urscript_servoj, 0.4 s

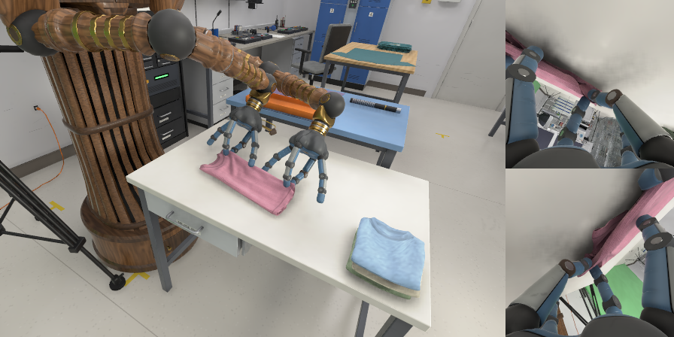R joints -12 97 -119 82 -75 104 10, 543 76 738, -5 -66 -75, -17 -73 66, 0, tips 0 -7 180, 115 0 177, 0 12 181, -116 0 177. L joints 34 68 -77 71 102 -74 -76, 807 59 737, -5 -67 -74, 24 71 -66, 0, tips 0 8 179, 116 0 177, 0 -12 180, -116 0 177. Torso joints 118. Base. Camera 1063 -553 1231, -45 69 -57, 81 58 6
servoj([-0.2167, 1.7013, -2.0763, 1.4345, -1.3101, 1.8202, 0.1830]) # right
rq_move(255) # right
set_thumb([0.000, -0.007, 0.180]) # right
set_index([0.115, 0.000, 0.177]) # right
set_middle([0.000, 0.012, 0.181]) # right
set_ring([-0.116, 0.000, 0.177]) # right
servoj([0.5915, 1.1853, -1.3358, 1.2359, 1.7787, -1.2983, -1.3225]) # left
rq_move(255) # left
set_thumb([0.000, 0.008, 0.179]) # left
set_index([0.116, 0.000, 0.177]) # left
set_middle([0.000, -0.012, 0.180]) # left
set_ring([-0.116, 0.000, 0.177]) # left
set_torso([0.118])
set_base([0.000, 0.000, 0.0000])

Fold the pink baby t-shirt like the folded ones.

servoj([-0.2487, 1.6862, -2.0802, 1.3903, -1.3124, 1.8290, 0.1764]) # right
set_thumb([0.000, 0.022, 0.159]) # right
set_middle([0.000, -0.030, 0.149]) # right
set_ring([-0.115, 0.000, 0.177]) # right
servoj([0.6035, 1.1796, -1.3314, 1.2272, 1.7765, -1.3098, -1.3411]) # left
set_thumb([0.000, -0.019, 0.160]) # left
set_index([0.117, 0.000, 0.177]) # left
set_middle([0.000, 0.029, 0.149]) # left
set_base([0.000, 0.000, 0.0003])
